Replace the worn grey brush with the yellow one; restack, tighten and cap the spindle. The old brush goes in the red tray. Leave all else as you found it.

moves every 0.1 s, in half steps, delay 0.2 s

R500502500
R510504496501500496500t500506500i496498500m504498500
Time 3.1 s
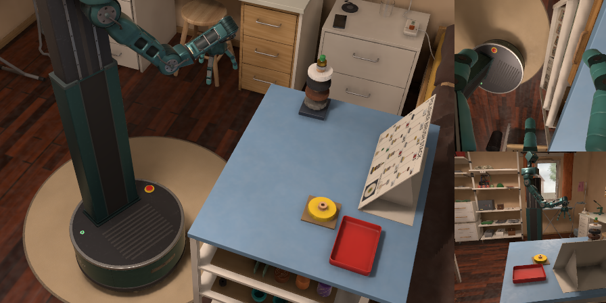C545 R490842708500600500570500429148t500416653i573542653m427542653e448800662

R524506488503498493500t500510500
R544502475505498487500t500504500i496498500m504498500
R564496463506498481500t500502500i496498500m504498500
R580488450508496475500t500501500i496498500m504498500
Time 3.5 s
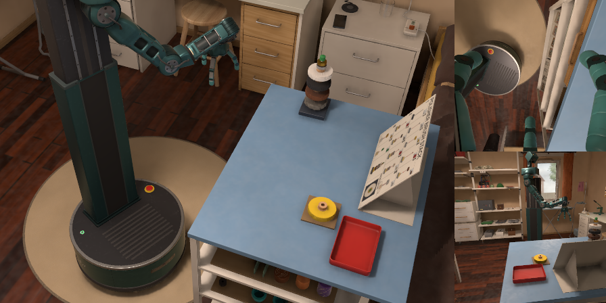C545 R496842705506600502571498429140t500424653i569540653m431540653e449800660

R591482439507494471500
R594480430504494467500t500502500
R590478424502494467500t500506501i490494502m510494502
R583474421500492468500t500500499i499500500m501500500
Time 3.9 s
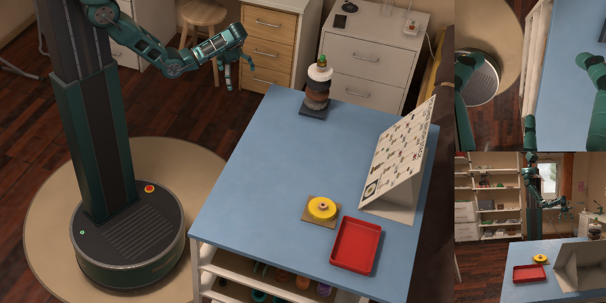C545 R516838692526596508571486431133t500425653i565537653m435537653e453798654

R580472418498492467500t500505501i492496501m508496501
R574472411495492468500t500498499i504503498m496503498
R569470407495492470500i504502499m496502499
R562468404492492471500
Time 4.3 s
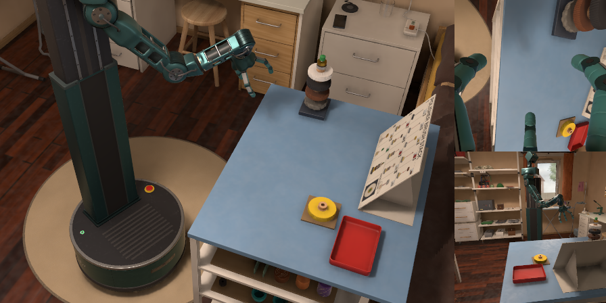C545 R534832674548587510570469436122t500429653i559534654m441534654e457797645

R557468400490492472500
R549468397488492471500
R544466395485492473500
R536466392482492474500
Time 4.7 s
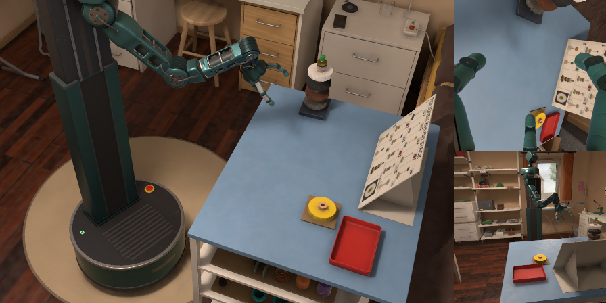C545 R547824653565576508565450443131t500426652i564537653m436537653e459796636

R531464390482492476500
R523466388480492479500
R515466386478490480500
R509466385478490480500
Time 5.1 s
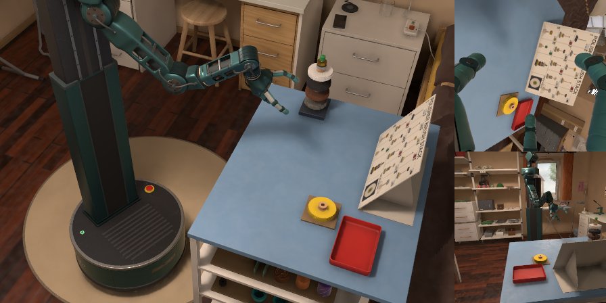C545 R554815628577564504558432456131t500426652i564537653m436537653e460795627

R503466385477492482500
R494468386474492485500
R485468385473490487500
R478470386471490491500
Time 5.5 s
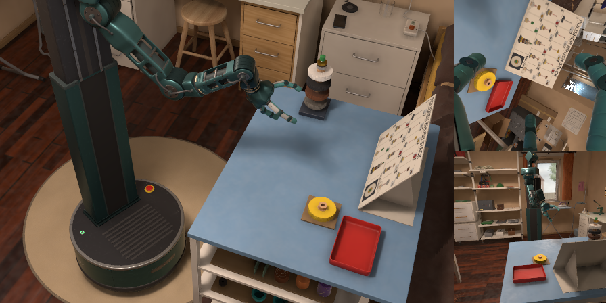C545 R555807603585553500551418473131t500426652i564537653m436537653e459794617

R472472386471492493500
R465474387472492495500
R460474389471492497500
R452476393470492499500
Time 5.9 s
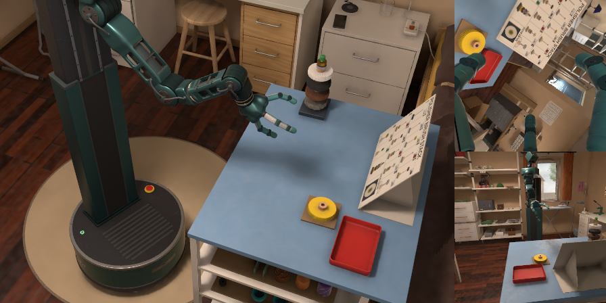C545 R549800578588548496547412495131t500426652i564537653m436537653e457792606

R444480396470492501500
R439482398470492505500
R434482401471494508500
R430484406473494509500
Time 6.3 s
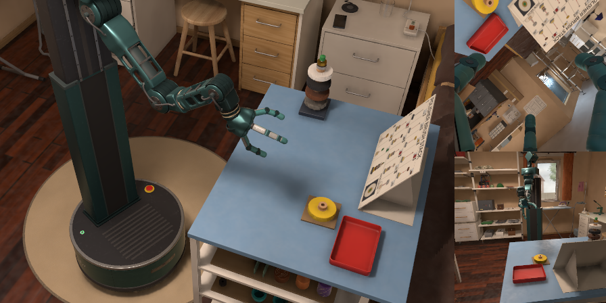C545 R539796557588546492547413516131t500426652i564537653m436537653e453791599

R424488410474494511500
R418490414473494513500
R415490417474494516500
R411490422476496516500
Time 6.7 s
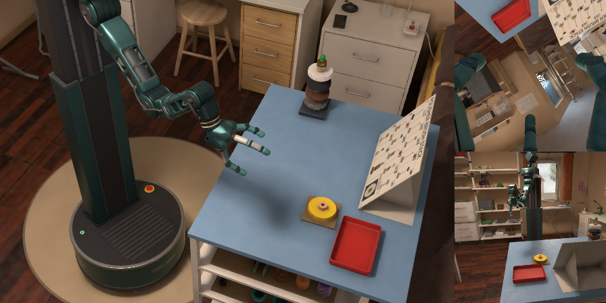C545 R521792534585551486553424538131t500426652i564537653m436537653e446789588

R407492426477496519500
R402494431479496522500
R401494435480496522500
R397496440485498522500
